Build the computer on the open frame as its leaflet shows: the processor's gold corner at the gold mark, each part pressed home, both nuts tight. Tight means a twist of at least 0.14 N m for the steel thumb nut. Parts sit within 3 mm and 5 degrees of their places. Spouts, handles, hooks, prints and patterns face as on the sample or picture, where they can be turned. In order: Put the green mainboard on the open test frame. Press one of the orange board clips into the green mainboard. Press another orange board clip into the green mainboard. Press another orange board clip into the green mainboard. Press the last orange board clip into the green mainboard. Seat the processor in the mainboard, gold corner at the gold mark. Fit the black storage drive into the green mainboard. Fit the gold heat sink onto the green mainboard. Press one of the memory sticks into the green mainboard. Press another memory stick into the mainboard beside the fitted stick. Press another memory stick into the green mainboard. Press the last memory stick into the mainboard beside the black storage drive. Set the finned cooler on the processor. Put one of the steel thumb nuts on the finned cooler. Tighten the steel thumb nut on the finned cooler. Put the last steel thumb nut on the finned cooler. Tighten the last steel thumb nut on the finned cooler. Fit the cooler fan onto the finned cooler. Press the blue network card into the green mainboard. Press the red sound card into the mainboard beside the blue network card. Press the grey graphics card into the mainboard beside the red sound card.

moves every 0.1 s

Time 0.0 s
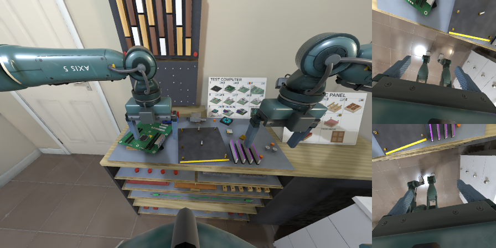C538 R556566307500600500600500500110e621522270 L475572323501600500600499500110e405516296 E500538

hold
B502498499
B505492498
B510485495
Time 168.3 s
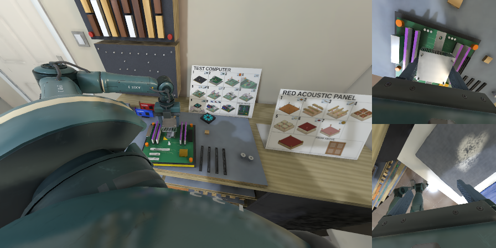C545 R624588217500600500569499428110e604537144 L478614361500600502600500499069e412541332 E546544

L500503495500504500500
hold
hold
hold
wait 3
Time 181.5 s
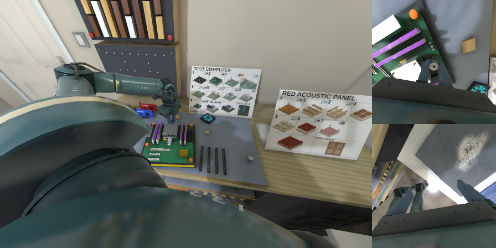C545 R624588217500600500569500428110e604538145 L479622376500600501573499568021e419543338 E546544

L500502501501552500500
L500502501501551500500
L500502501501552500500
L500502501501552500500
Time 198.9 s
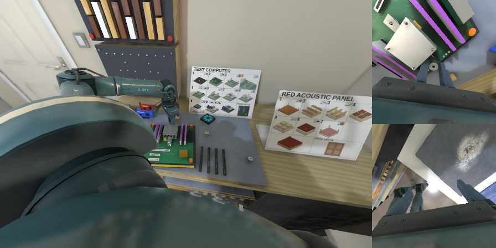C545 R624589217500600500569500428110e604538145 L479623376499600502441498581025e419547337 E546544

L500500500500444499500
L500500500499445500500
L500500500499445500500
L500500500500444500500
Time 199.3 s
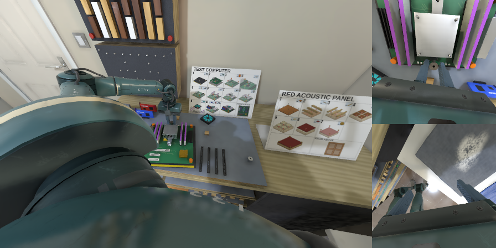C545 R624589217500600500569500428110e604538144 L479623376500600501401500511025e419547337 E546544

L500500500500444500500
L500500500500444500500
L500500500500444500500e500495502
L500500500500444499500
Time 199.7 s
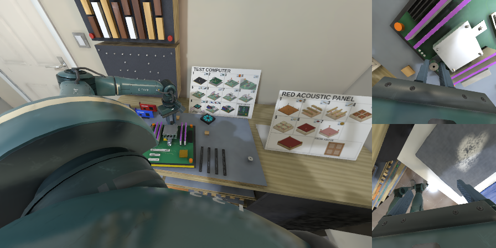C545 R624589217500600500569500428110e604538144 L479623376500600502425501434025e419547337 E546544

L500499500500443499500
L500501499499443500500
L500500500499455500500
L500501500500474500500
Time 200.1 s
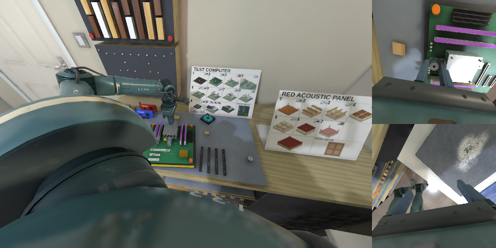C545 R624589217500600500569500428110e604538144 L478623376500600501488501401025e419546337 E546544

L500501500500489500500
hold
hold
L500500500500500500475
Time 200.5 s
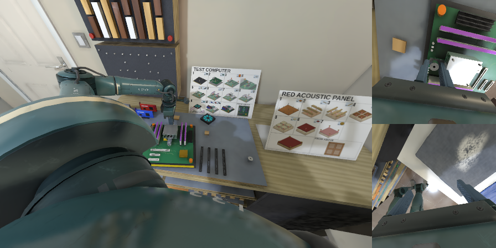C545 R624589217500600500569500428110e604538145 L479623376500600502493502400025e419547337 E546544

hold
hold
hold
L500500500500504500500
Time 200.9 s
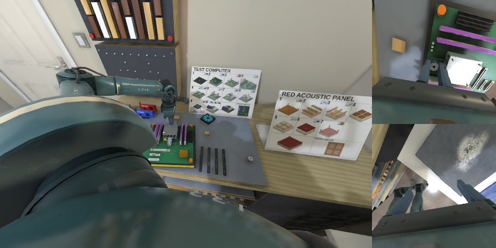C545 R624589217500600500569500428110e604538145 L479623376500600501492501400019e419547337 E546544

L500500500500522500500
L500500500500541500500
L500500500500550500500
L500500500501552500500
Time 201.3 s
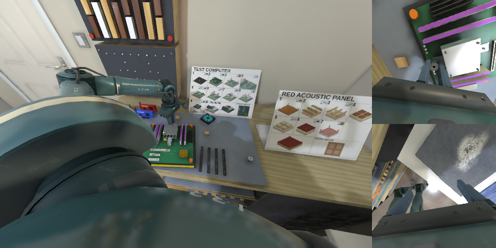C545 R624589217500600500569500428110e604538145 L479623376500600501437501422019e419547337 E546544

L500500500501553500500
L500500500501553500500
L500500500501553500500
L500500500501553500500
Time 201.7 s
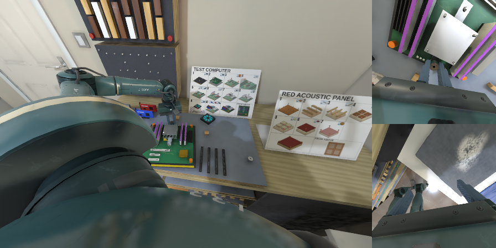C545 R624589217500600500569500428110e604538144 L479623376500600501401500489019e419547337 E546544

L500500500501553500500
L499500500501553500500
L499500500501553500500
L499500500501553500500
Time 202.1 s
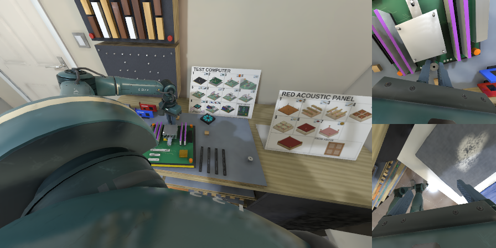C545 R624589217500600500569500428110e604538144 L479623376500600501422499563019e419547337 E546544

L499499500501552500500
L499499500501553500500
L499499500501552500500
L499499500501552500500
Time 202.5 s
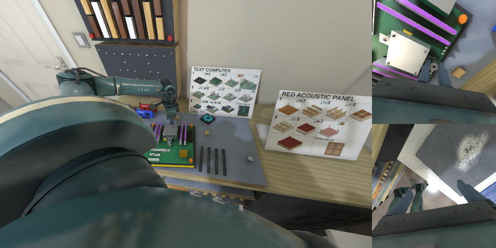C545 R624589217500600500569500428110e604538144 L479623376500600501490499599019e419547337 E546544

L499499500501552500500
L499499500501553500500
L499499500501552500500
L499499501501553500500
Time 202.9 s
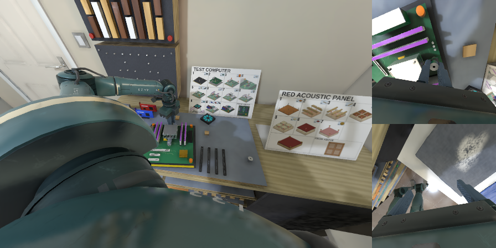C545 R624589217500600500569500428110e604538144 L479623376500600501563499578019e419547337 E546544

L499499501501553500500
L499499501501553500500
L499499501501552500500
L499499501502552500500
